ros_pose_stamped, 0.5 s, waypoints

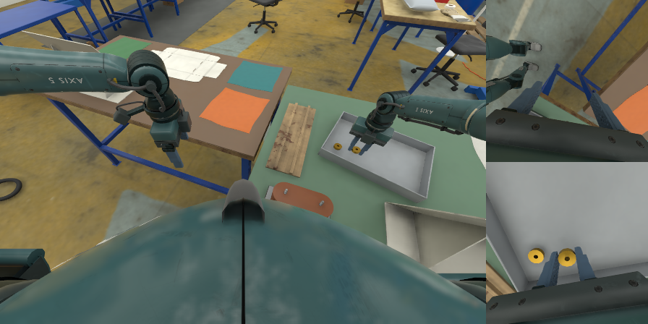R 537 -425 880, 0 -1 -100, -56 -83 1, 29. L 414 166 1034, 0 0 -100, 100 4 0, 86. Base. Head 0 55. Camera 102 0 1420, 57 0 -82, 0 -100 0
right_pose: {position: {x: 0.5368, y: -0.4247, z: 0.8804}, orientation: {x: 0.956, y: -0.292, z: 0.000, w: 0.004}}
right_gripper: {position: 0.0288}
left_pose: {position: {x: 0.4140, y: 0.1661, z: 1.0338}, orientation: {x: 0.693, y: 0.721, z: 0.001, w: 0.001}}
left_gripper: {position: 0.0863}
base: {forward: 0.0000, left: 0.0000, turn_left: 0.000}
head: {pan: 0.001, tilt: 0.960}

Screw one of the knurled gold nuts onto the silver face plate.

right_pose: {position: {x: 0.5055, y: -0.3956, z: 0.9477}, orientation: {x: 0.978, y: -0.210, z: 0.001, w: 0.005}}
right_gripper: {position: 0.0005}
left_pose: {position: {x: 0.4139, y: 0.1662, z: 1.0335}, orientation: {x: 0.693, y: 0.721, z: 0.001, w: 0.001}}
head: {pan: 0.001, tilt: 0.959}
